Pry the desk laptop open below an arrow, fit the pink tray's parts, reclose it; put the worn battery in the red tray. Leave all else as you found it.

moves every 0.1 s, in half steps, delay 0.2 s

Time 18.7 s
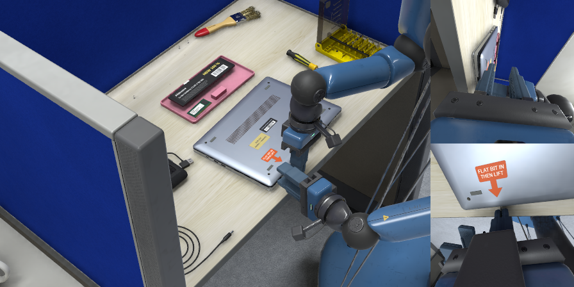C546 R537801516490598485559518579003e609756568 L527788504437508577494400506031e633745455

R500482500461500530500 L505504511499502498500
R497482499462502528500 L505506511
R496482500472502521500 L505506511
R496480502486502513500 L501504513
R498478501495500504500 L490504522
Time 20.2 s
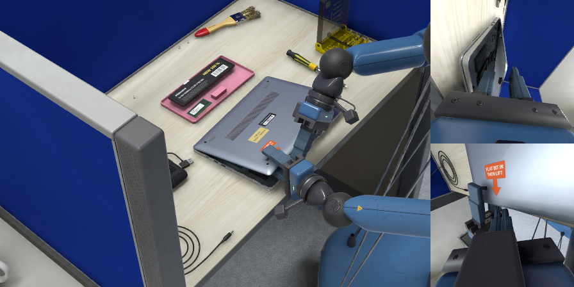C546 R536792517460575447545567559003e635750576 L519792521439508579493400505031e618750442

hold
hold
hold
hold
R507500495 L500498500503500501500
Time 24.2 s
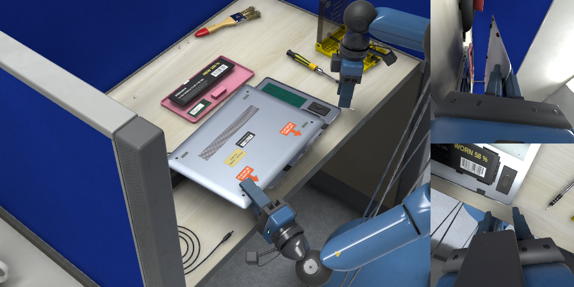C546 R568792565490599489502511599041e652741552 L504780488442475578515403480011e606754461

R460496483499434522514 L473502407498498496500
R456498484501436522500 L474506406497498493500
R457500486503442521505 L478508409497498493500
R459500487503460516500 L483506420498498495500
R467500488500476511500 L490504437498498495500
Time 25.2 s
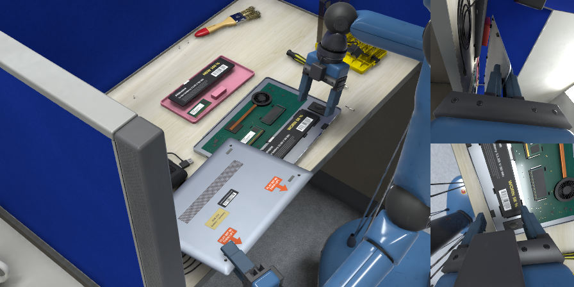C546 R551791559478595477428500570072e641747556 L495783451440483578509401486011e584756452

hold
L499500503503502501500 B501500501
L500500511 B502501504
L504498520500504500500 B505503508
L505498526500506500500 B508504513
L505500533502506499500 B510505516
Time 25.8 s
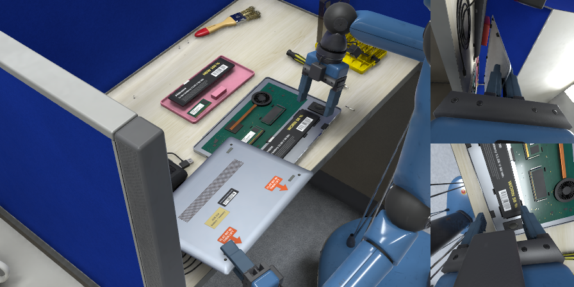C546 R550791558478595477428500570072e641747556 L495783451440483578509402485011e584756452

L507500536502506499500 B510505518
L509500540503508501500 B511506519
L511498541503508501500 B511506520
L510498537502508499500 B511506519
L507498532502506499500 B509505516
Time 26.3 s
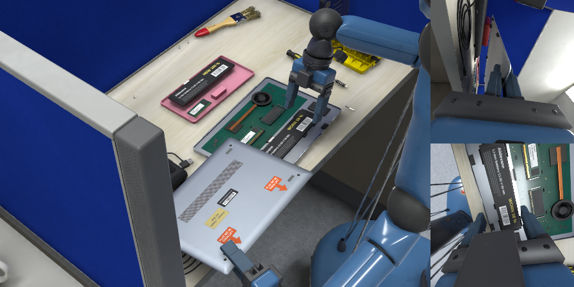C546 R542791552479595475424500565072e632747556 L495783451440483578509401486011e584756451

L508498527503506501500 B508504513
L507498521 B506503510
L503498512 B503501506
L502498504
hold
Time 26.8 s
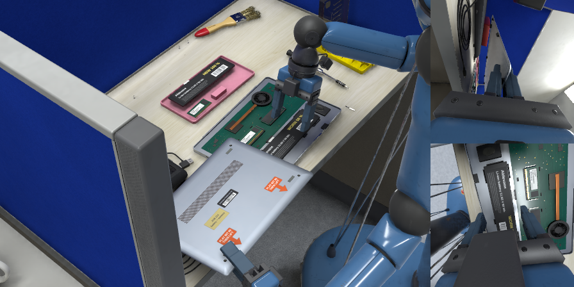C546 R534791546481595474420500561072e624747554 L495783451440483578509402485011e585756450

L502498499500500500500
L500498500
hold
hold
hold
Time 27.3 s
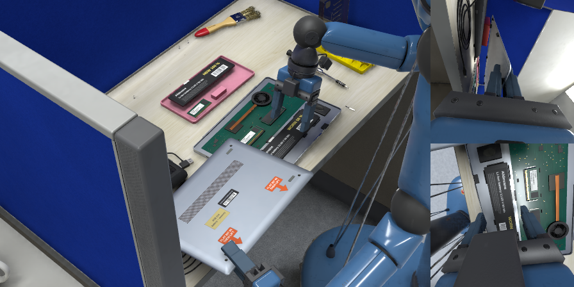C546 R534791546481595474420500560072e624747555 L495783451439483578509401486011e586756450

hold
R499522498507500495494
R498544495516500491491
R496546495514500492500
R497538499508500494500
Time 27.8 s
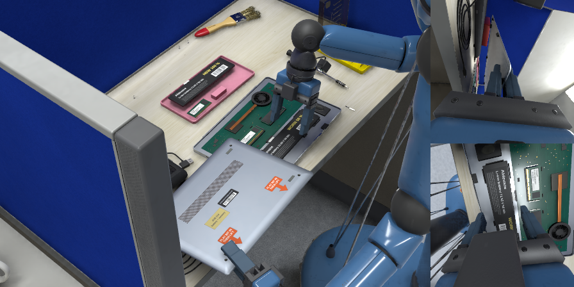C546 R534794545483596478420500560072e623748556 L495783451439483578509401486011e586756450

R500530500505500496500
R502520499
R502510499
hold
hold
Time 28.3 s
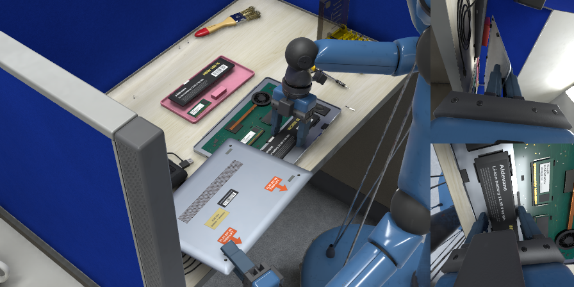C546 R533802545488598484420500560062e620749560 L495783451439483578509401486011e586756450

R500504500500500500481
hold
hold
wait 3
R500504500498500501500
R500502500492500506500
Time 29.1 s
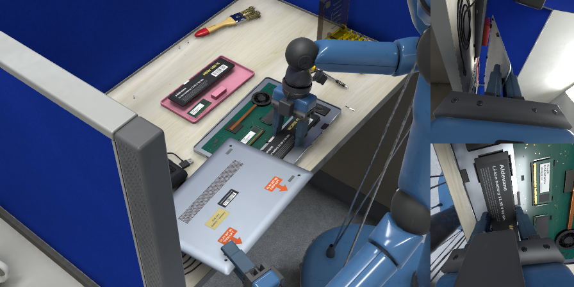C546 R533802545488598484420500560053e620749560 L495783451439483578509401486011e586756450

R500500500483500512500
R500500500479500516500
R500500500479500516500
R501500502479500516500
R501500502480502515500
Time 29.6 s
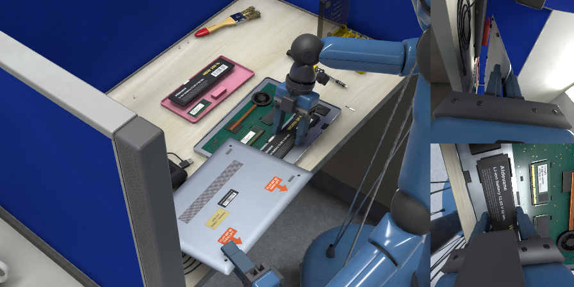C546 R533802545480594474420500560054e624747556 L495783451439483578509401486011e586756450

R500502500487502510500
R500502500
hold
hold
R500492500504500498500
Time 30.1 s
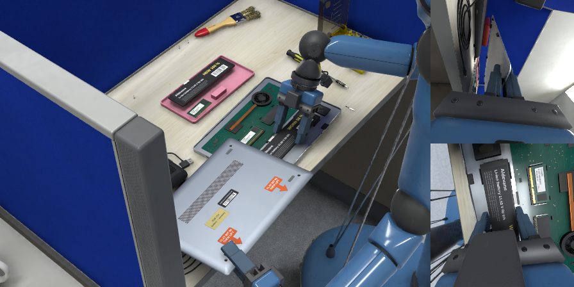C546 R533802545473589464420500561053e627745548 L495783451439483578509401486011e586756450

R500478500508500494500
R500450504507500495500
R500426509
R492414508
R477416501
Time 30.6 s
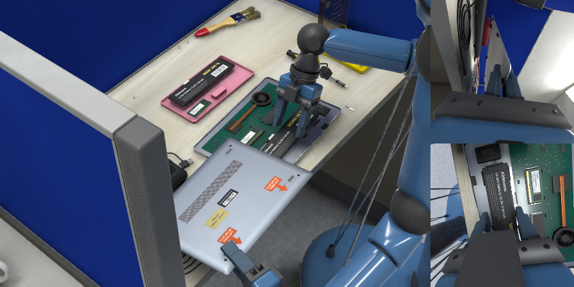C546 R533794546475591468420500561054e627746550 L495783451439483578509401486011e586756450

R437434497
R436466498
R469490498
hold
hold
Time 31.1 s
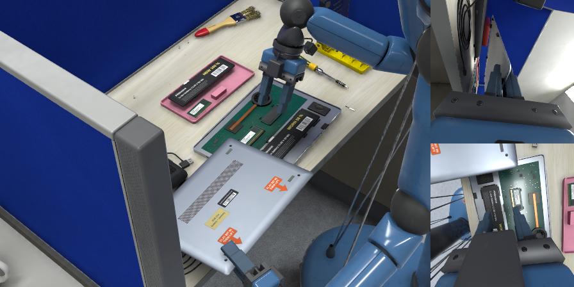C546 R523778546475591468420500561043e612752554 L495783451439483578509401486011e586756450

R517518499500500500521
R530540498
R536552497
R538554497501500502518
R535554496
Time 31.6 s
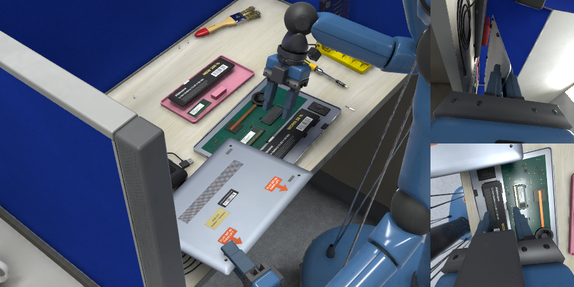C546 R527783545476591468420500561043e616750553 L495783451439483578509401486011e586756450

R527552497
R513548501
R504540500
R500530500
R500522500
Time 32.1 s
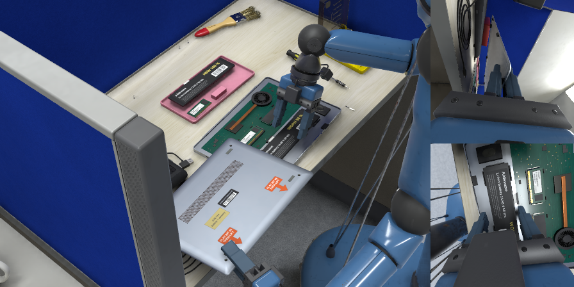C546 R534798545475591468420500561061e627746551 L495783451439483578509401486011e586756450

R500512500
hold
R500500500500500500481
hold
hold
hold
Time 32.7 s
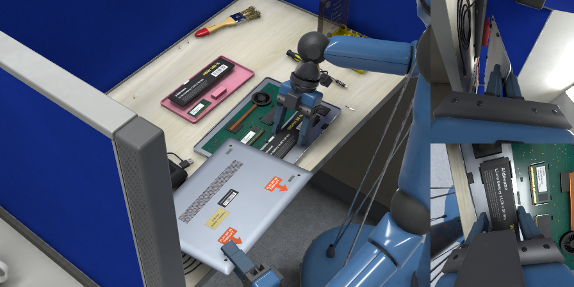C546 R534802545475591468420500560061e627746551 L495783451439483578509401486011e586756450

hold
hold
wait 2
R502464504
R499428507
R494408507
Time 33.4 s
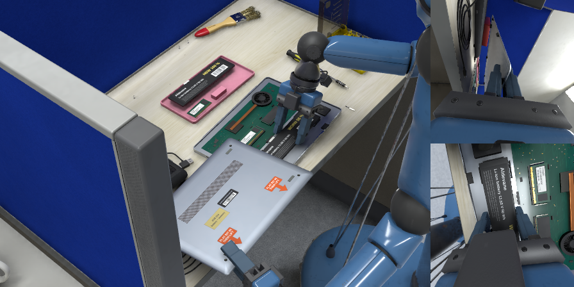C546 R534802545475591468420500560053e627746551 L495783451439483578509401486011e586756450

R481404502
R443424494
R404452485499502498500
R380476480500518496500
R371494480501538493500
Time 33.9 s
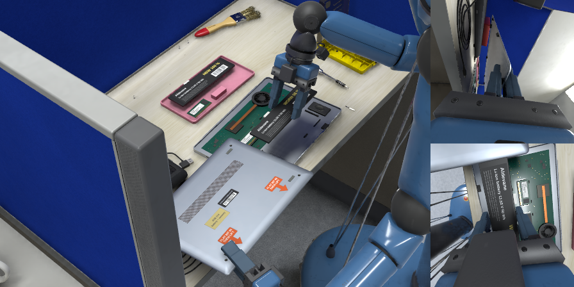C546 R528780545475591468420499561053e618750553 L495783451439483578509401486011e586756450

R372500477502556490500
R374502477504570489500
R375502474506580493500
R374502472505586496500
R374502472503590501500
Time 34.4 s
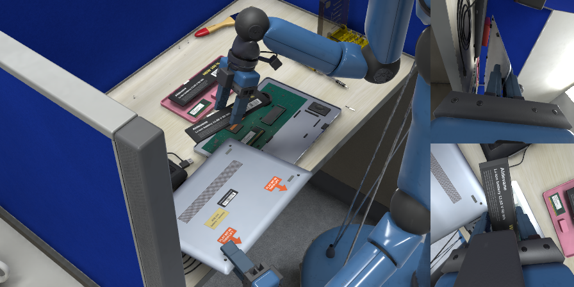C546 R494778540473594481451503587053e582756557 L495783451439483578509401486011e586756450

R374500472501590506500
R375500469500584509500
R377500469500578511500
R382502469499566513500
R387502471499552513500
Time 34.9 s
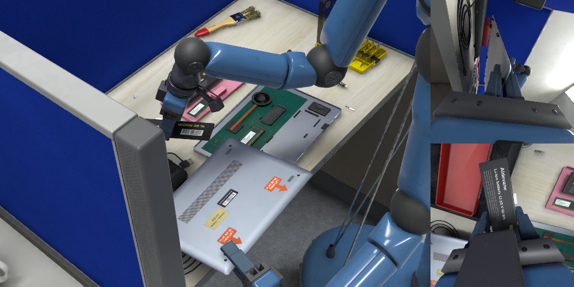C546 R459779532468594509531502595053e551748548 L495783451439483578509401486011e586756450

R401504473500532511500
R415506476501514506500
R445518485
R475530493
R494528501
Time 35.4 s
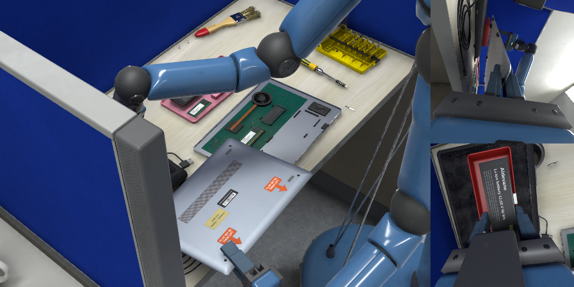C546 R429780524467591523567505574053e525729537 L495783451439483578509401486011e586756450

hold
hold
hold
R501514502500502500500
R501528502
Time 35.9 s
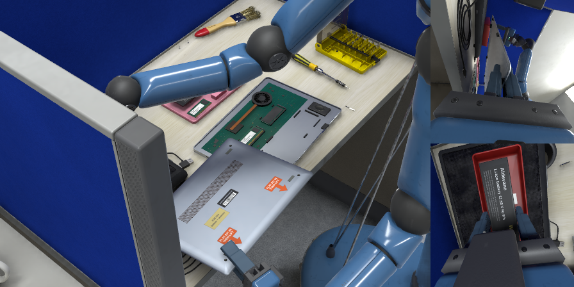C546 R426785523466591523567506574053e521726536 L495783451439483578509401486011e586756450

R502532504500502500500
R502528504498502501500
R503520501498502501500
R502514499500502500510
R500506500500500500508
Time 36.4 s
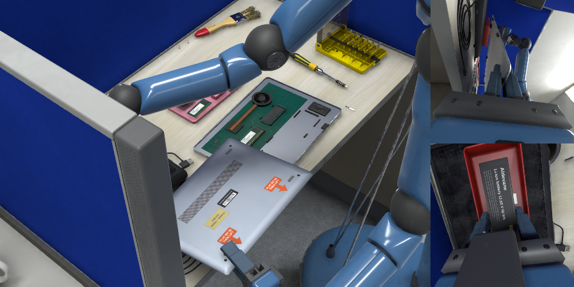C546 R426792524467591523568506573053e521725536 L495783451439483578509401486011e586756450

hold
hold
hold
hold
hold
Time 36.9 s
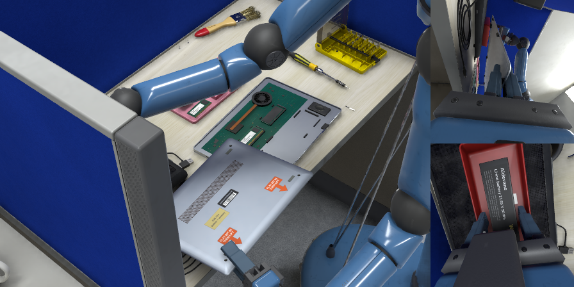C546 R426793524467591523568506573061e520724536 L495783451439483578509401486011e586756450

hold
R503468501
R504438505
R512438519498502501500
R526454539495508502500
R542474567483522505500
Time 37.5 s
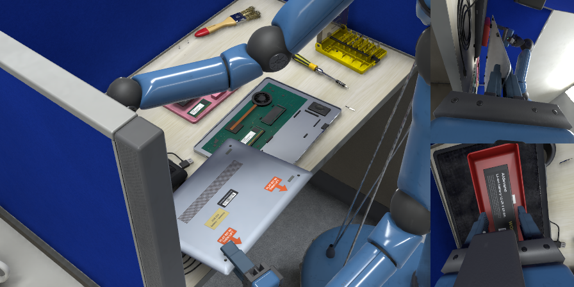C546 R426787524467591523568507573061e522726536 L495783451439483578509401486011e586756450

R556486589468538512503
R566494606455552513500
R572498615446564511506
R576500613439574505500
R579504612436578499509
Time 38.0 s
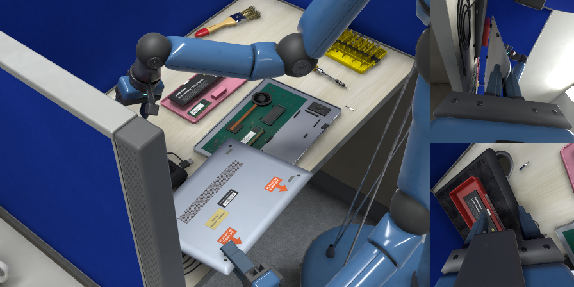C546 R441779547464593508586530541061e537742550 L495783451439483578509401486011e586756450

R581506611439576490500
R583506610440572478500
R583508610447566473500
R585512609455556472500
R574514594469538479500
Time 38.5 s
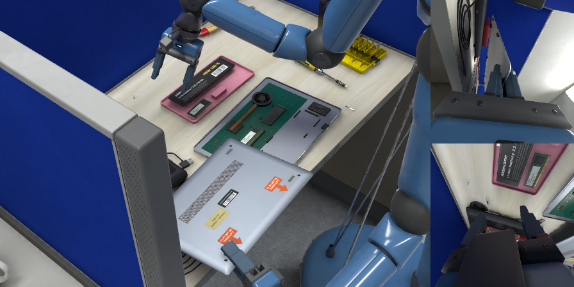C546 R464780577467592479588522458070e555750566 L495783451439483578509401486011e586756450

R558516577486518489500
R534528548496506495500
R514540518
R503532503
hold
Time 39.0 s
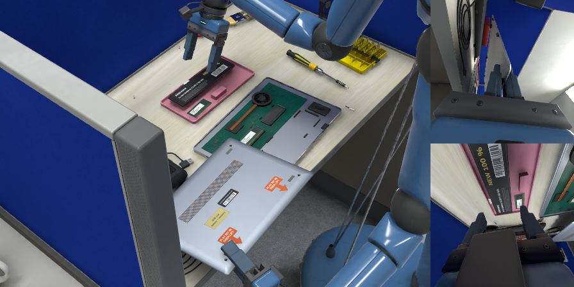C546 R479786597472590467576500435070e561751574 L495783451439483578509401486011e586756450

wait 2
R500500500
R500500500500500500494
R498514501
R496532502500502500492
R498538501
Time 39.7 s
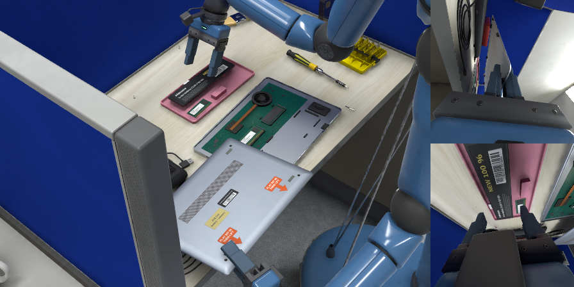C546 R480789597472591468576501435070e562751573 L495783451439483578509401486011e586756450

R498534501
R500526500
R500520500
R500512500
hold
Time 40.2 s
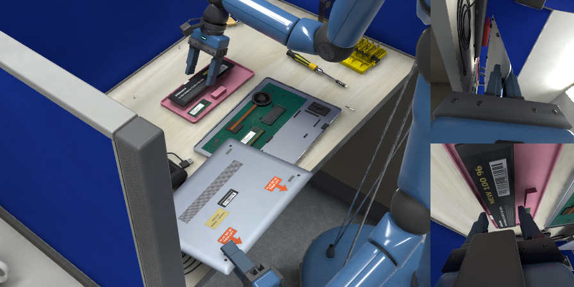C546 R479798598472590468576500435062e562751573 L495783451439483578509401486011e586756450

hold
R500498500500500500478
hold
hold
hold
hold
